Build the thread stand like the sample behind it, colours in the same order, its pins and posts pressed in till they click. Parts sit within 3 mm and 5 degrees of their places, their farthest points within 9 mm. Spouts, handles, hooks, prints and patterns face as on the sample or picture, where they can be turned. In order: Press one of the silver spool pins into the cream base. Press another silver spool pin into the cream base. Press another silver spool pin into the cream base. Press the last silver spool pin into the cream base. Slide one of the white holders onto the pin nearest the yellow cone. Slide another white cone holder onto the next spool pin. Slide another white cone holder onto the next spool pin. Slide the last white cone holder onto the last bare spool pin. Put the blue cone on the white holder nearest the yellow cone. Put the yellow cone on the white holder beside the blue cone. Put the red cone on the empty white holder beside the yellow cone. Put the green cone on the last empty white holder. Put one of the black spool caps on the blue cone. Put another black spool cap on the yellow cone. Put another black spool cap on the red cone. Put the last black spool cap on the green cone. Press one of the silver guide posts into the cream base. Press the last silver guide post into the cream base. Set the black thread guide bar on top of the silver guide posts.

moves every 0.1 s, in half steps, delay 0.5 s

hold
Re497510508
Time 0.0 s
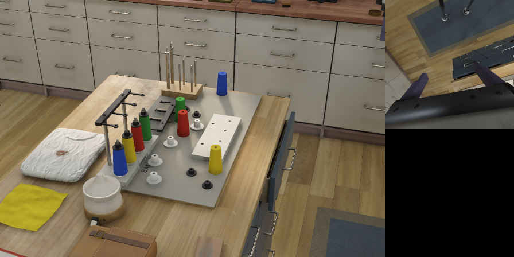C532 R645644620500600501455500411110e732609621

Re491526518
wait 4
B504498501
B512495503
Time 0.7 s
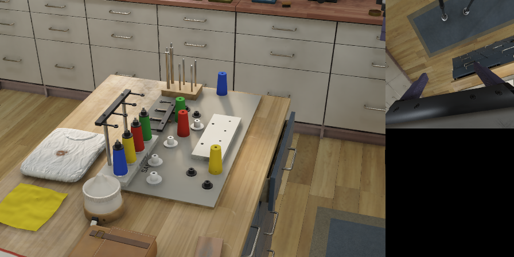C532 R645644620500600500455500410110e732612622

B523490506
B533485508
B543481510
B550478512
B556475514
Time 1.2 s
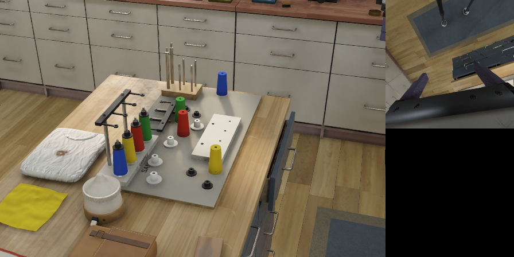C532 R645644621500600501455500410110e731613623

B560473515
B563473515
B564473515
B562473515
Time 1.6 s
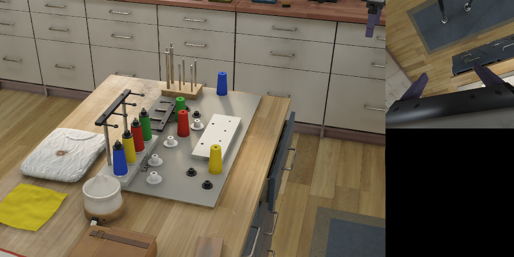C532 R634644629500600501457501410110e720613634

B559474515
B554476514
B547479512
B539483510
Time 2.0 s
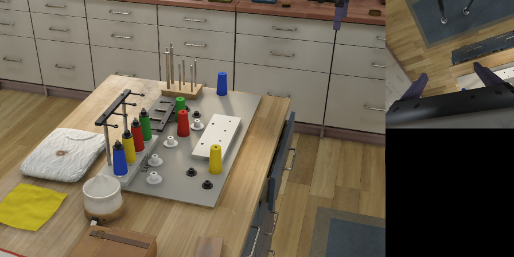C532 R613644646500600501461500408110e698613654

B530487507
B519492505
B509496502
hold
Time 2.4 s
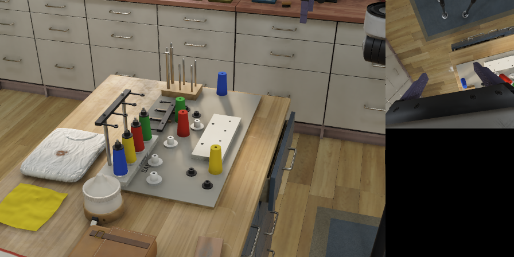C532 R587644662500600500466500406110e670613676

hold
hold
hold
R486508499
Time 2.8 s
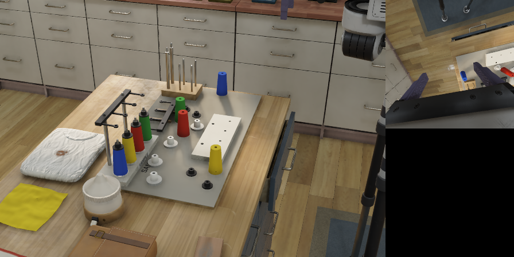C532 R577645669500600500467500405110e662613682

R470514497500502500500
R458520498500514500500
R458522498500526500500
R462520496498534499500
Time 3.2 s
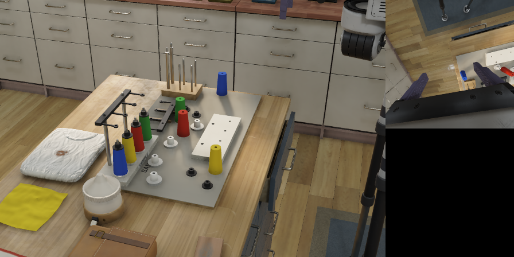C532 R577644669500600501467500405110e662613683

R467516497498538499460
R468514498498540499460e469486504
R468516498500538500460e467504513
R467516497500538500500e463516519
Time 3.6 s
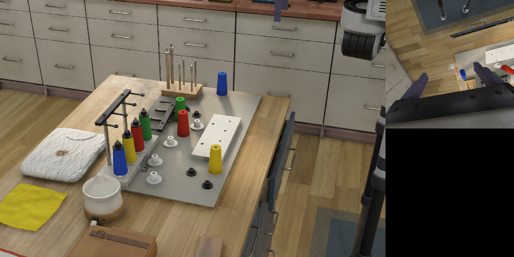C532 R572647669500600500464500407110e657612684

R467516497498538499500e465506513
R468514498498538499460e469492504
R470516497498538499460e468502508
R470516497500538500467e466518514
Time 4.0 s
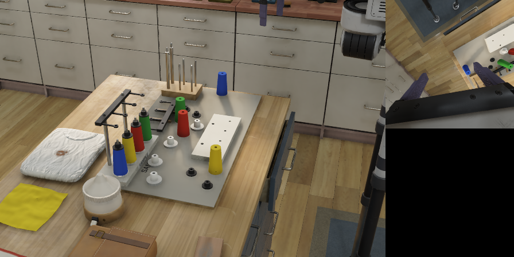C532 R564650668501600499441500420110e651608685

R468516498498538499500
R468516498498538499500
R467514497500538500500e470504507
R468516496499538502500e469522514
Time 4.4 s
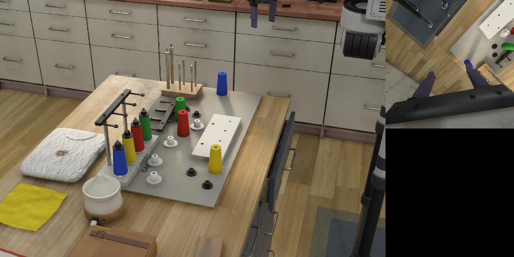C532 R557654668502600498419500442060e642609688

R467516497497538500500e471516511
R468516498497540500500
R468516498500540500500
R468516498500538500500e471516508
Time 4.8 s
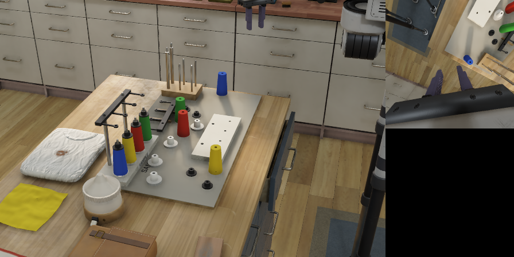C532 R551657667502600496407500463034e637610690

R467514497499538502500e469528511
R467516497497538500500
R467516497499538502500
R468514498499538502500
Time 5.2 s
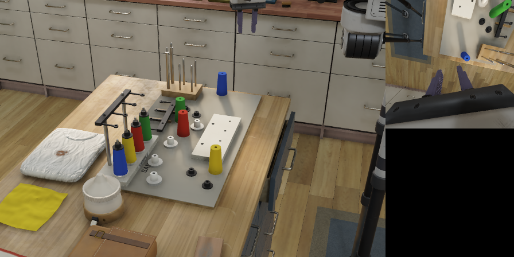C532 R543661667500600495400500495034e629611691

R468514498499538502500
R468516498499538502500e474504501
R467516497499538502500e471526508
R467516497499538502500e472524506
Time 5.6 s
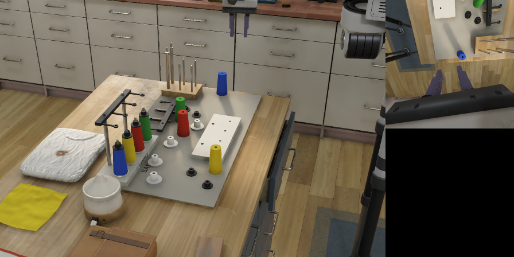C532 R537664667499600494402500519034e624615693

R467516497499538502500
R468516498499538502500
R467514497499538502500
R467516500499540502500
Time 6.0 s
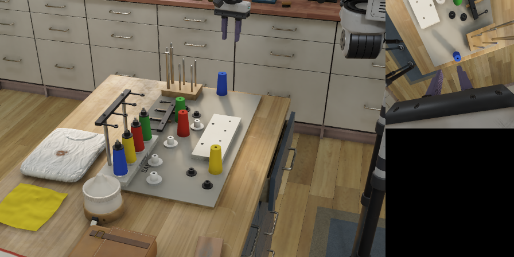C532 R529667666496600493412500548034e618616693

R467516500499538502500
R468516498499538502500
R467514497500538503500
R467514500500538503500
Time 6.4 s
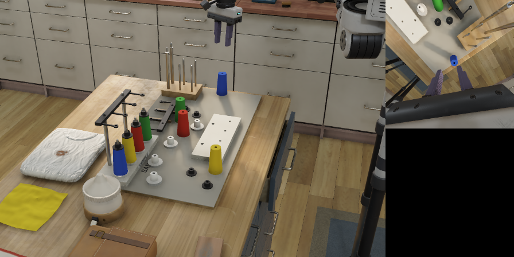C532 R523670666494600494427500568034e614617693

R467516500499538502500
R467516500499538502500
R468516498500538503500
R467514500500540503500
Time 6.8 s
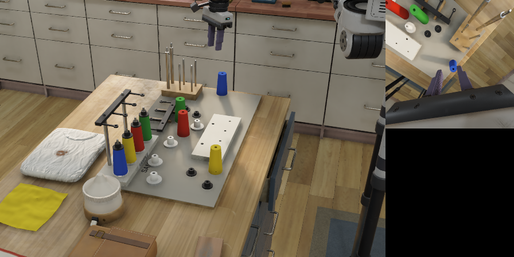C532 R516674666491599495452500588034e607615692

R467516500500540503500
R467516500500538503500e469508494
R468516498500538503500e470526500
R468516498500538503500e468526498
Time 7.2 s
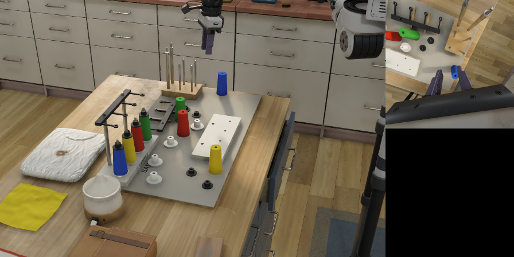C532 R510677665489599497474500597034e603615691

R467516500502538501500
R468514498502538501500
R468514498500538503500
R469514501500538503500
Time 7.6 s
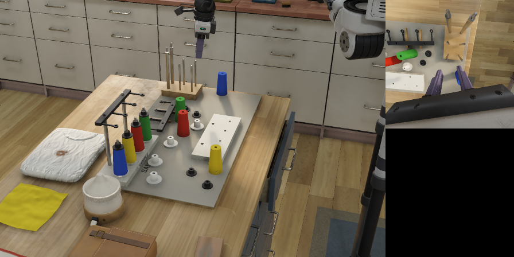C532 R503680666487599501503500600034e597615689

R469516501502538501500
R468516498502538501500
R468516498500538503500
R469516501500538503500
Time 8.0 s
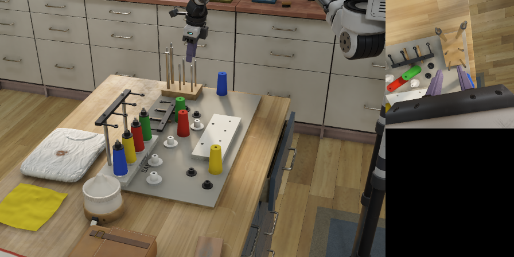C532 R496684665487599505530500595034e590618688

R469516501502538501500
R468514498502538501500
R470514500502538501500
R477512500502530501500
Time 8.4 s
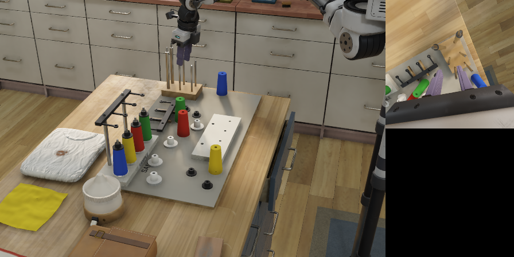C532 R489687665488599509556500583034e583618684

R481508498500518503500
R484506495500508503500
R485506493
hold
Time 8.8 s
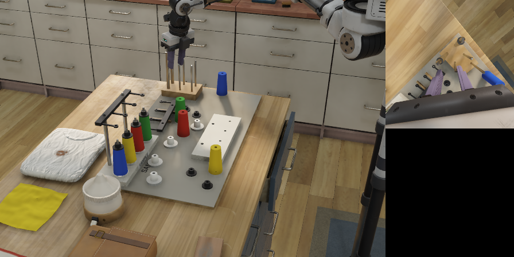C532 R482690665490599513579500562035e574620679

hold
hold
hold
hold
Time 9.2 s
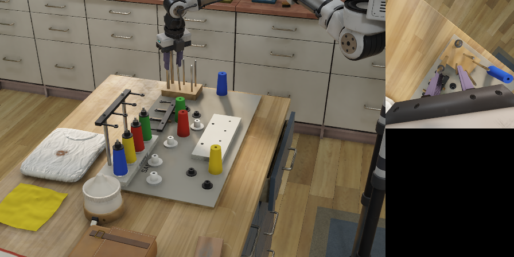C532 R481691667493599516586498551037e571620678

hold
hold
hold
hold
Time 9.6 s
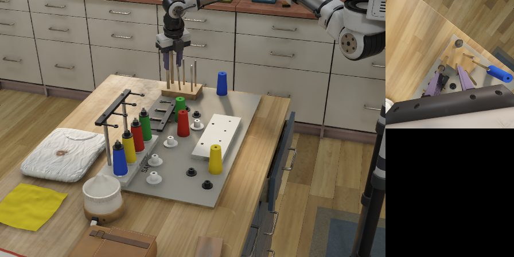C532 R481691666494599516586497550037e571620678

hold
hold
hold
R500502497
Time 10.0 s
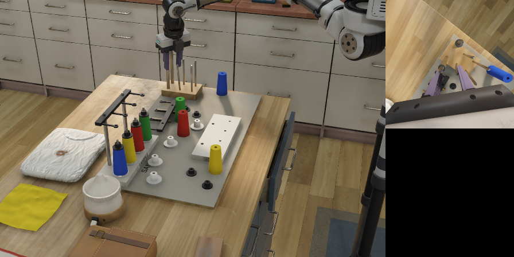C532 R481691666494599516586497551037e571620678

R515502504
R527500508
R531496512
R521496509
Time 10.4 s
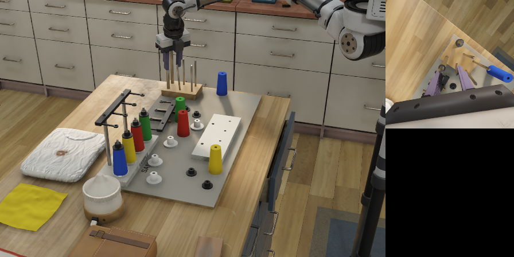C532 R481691666494599516586497551037e571620678

hold
hold
hold
R502512501
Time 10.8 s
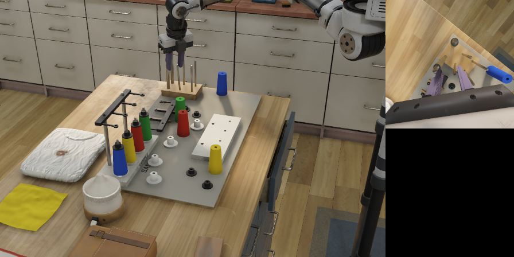C532 R484691667491598515586499551034e576619681

R502526501499498502500
R501536498
R501536498
R500528500
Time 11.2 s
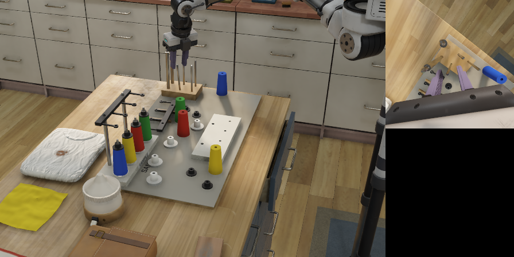C532 R486691668491598515586500551034e577618681

R500518500
R500510500
hold
hold
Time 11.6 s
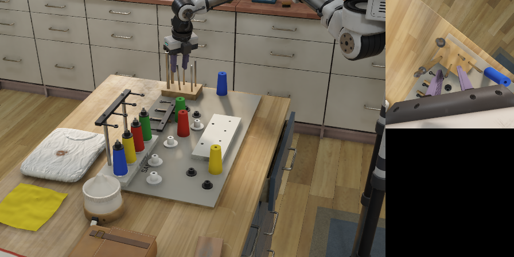C532 R486697668490598515585501552034e577621682

R500498500500500500466
hold
hold
hold
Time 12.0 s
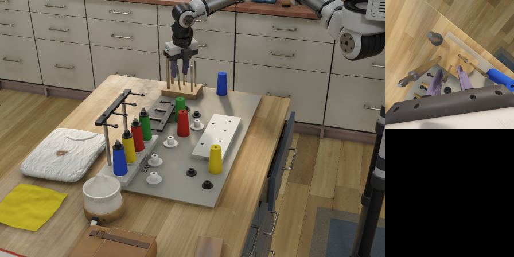C532 R486700668490598515585501552034e577623683

hold
hold
hold
hold
hold
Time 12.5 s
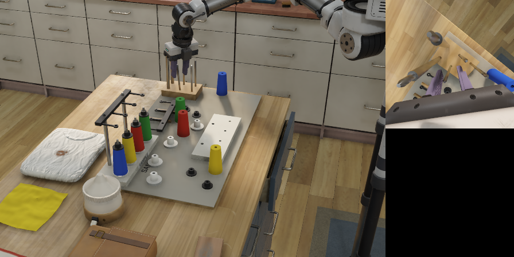C532 R486700668490598515585501552034e577623683

hold
R500484500
R500464500
R502438491
R506424479
R509438469500496500500
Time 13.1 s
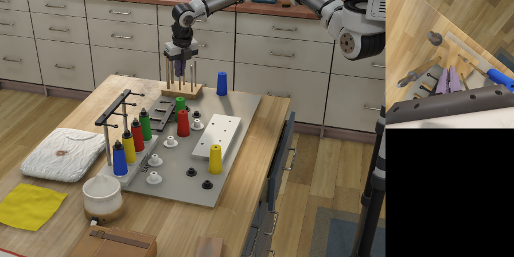C532 R486700668490598515585501552005e577623683

R514468463500492497500
R519494442500484497500e502514507
R525502418500480500500e501520508
R531506403500478500500e496510502
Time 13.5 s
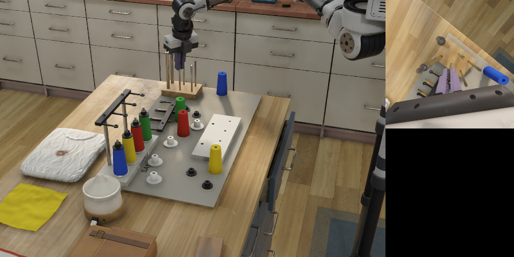C532 R487691667490598515585501552005e578619682

R534506397500478500500
R534508393498478499500
R534508393498478499500
R536508391498476499500
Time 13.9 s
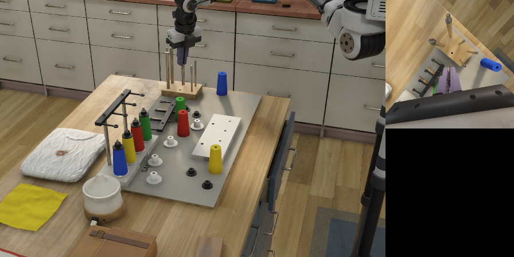C532 R490685657490599514581500559005e579616681

R536508394500476500500
R536508394500478500500
R534508393498478499500
R534508393498478499500
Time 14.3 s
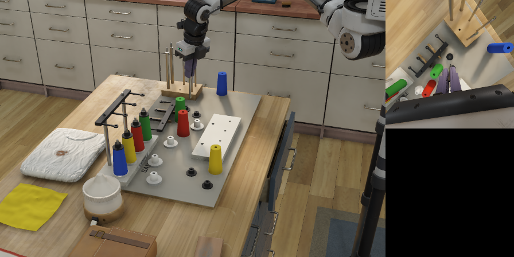C532 R497686635488598512570500571005e577616680

R534508393500476500500e447532464
R534508393500476500500e444540462
R536510394498478499500
R535508396500478500500
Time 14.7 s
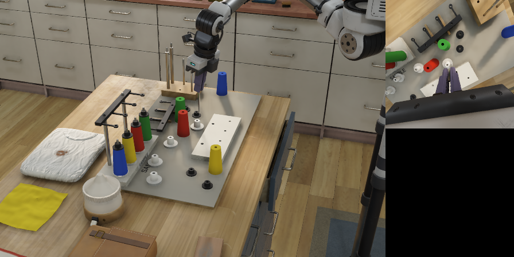C532 R505688610485598510556500583005e568615673

R533508402500480500500
R526506424500484500500
R518504451498490499500
R508500476497494500500
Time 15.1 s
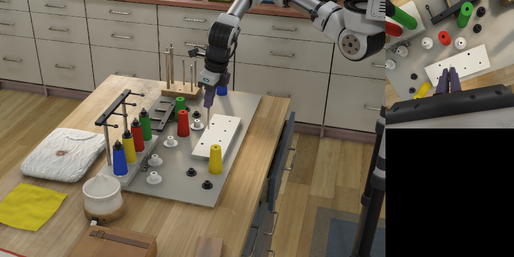C532 R511690587484598507541500591005e557620665

hold
R500500500500500500500
hold
R497500500
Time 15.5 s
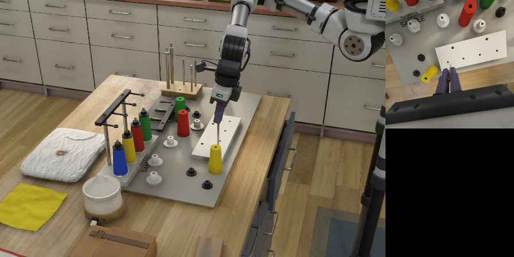C532 R516691572483598506531500595005e550620655

R490504503
R484512505
R482516504
R485514503
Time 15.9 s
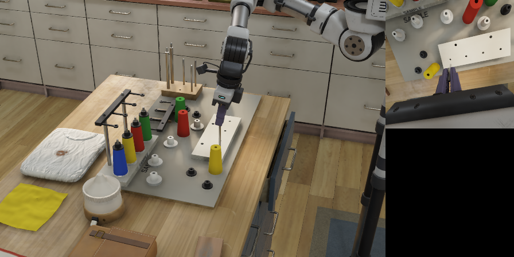C532 R517691570483599505530500596005e549620654

R493512502
R499510502
R500510500
R500510500
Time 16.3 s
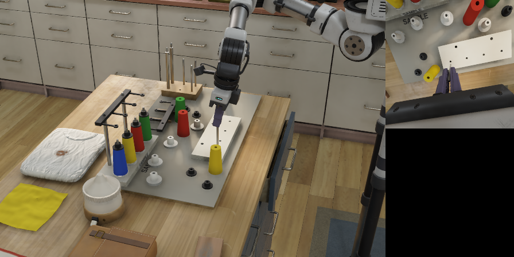C532 R514693571484599505530500595005e548621653

R500510500
R500510500
hold
hold
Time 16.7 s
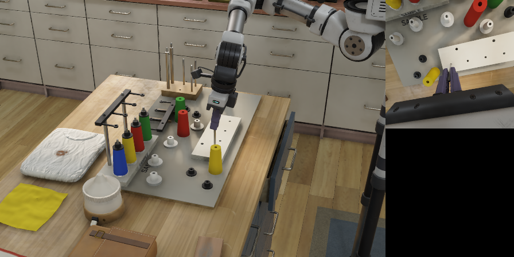C532 R513696571484599505530500596005e548623653

hold
R500510500
R498518499
R498524499
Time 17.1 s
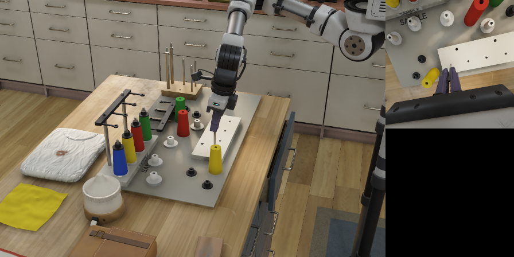C532 R513697571484598505530500596005e548623653

R497528500500500500500
R497532500
R496538502
hold
hold
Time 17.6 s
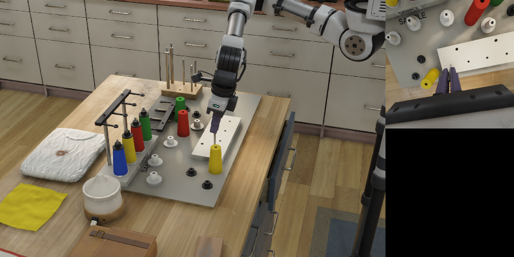C532 R513699571483598505530500595005e547624653

hold
R499542502
R496548502
hold
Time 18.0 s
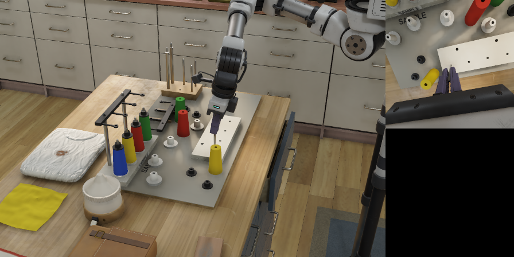C532 R513699571482598506530500596006e547624652

hold
hold
R500544500
R502556501
R502570501
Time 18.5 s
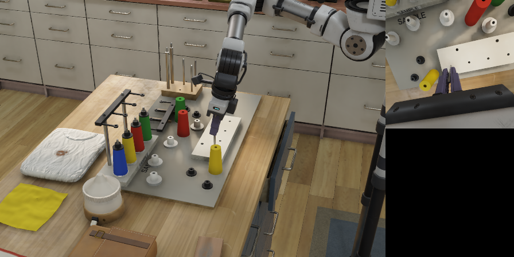C532 R513700571482598506530499596006e547625652

R494494498500500500500
R496494499
hold
hold
